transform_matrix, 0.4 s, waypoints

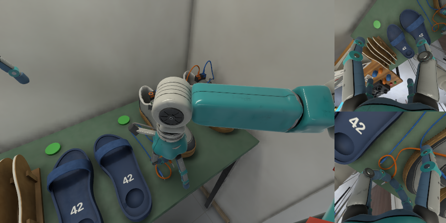R 319 -181 64, 5 0 -100, -7 -100 -1, 1, tips 0 -7 111, 81 0 119, 0 8 111, -81 0 119. L 479 88 312, 0 0 -100, 0 -100 0, 126, tips 0 73 123, 73 0 123, 0 -73 123, -73 0 123. Base. Head -36 44. Camera 142 -48 463, 58 -42 -70, -59 -81 0
right matrix: 0.996 -0.073 0.050 0.319 -0.073 -0.997 0.002 -0.181 0.049 -0.006 -0.999 0.064; gripper: 0.001; thumb: 0.000 -0.007 0.111; index: 0.081 0.000 0.119; middle: 0.000 0.008 0.111; ring: -0.081 0.000 0.119
left matrix: 1.000 0.000 -0.002 0.479 0.000 -1.000 0.000 0.088 -0.002 0.000 -1.000 0.312; gripper: 0.126; thumb: 0.000 0.073 0.123; index: 0.073 0.000 0.123; middle: 0.000 -0.073 0.123; ring: -0.073 0.000 0.123
base: 0.000 0.000 0.000
head: -0.629 0.775

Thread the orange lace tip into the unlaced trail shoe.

right matrix: 0.996 -0.072 0.059 0.320 -0.073 -0.997 0.001 -0.182 0.058 -0.005 -0.998 0.082; gripper: 0.000; thumb: 0.000 -0.003 0.108; index: 0.079 0.000 0.120; middle: 0.000 0.002 0.107; ring: -0.079 0.000 0.120
left matrix: 1.000 0.000 -0.001 0.479 0.000 -1.000 0.000 0.088 -0.001 0.000 -1.000 0.312
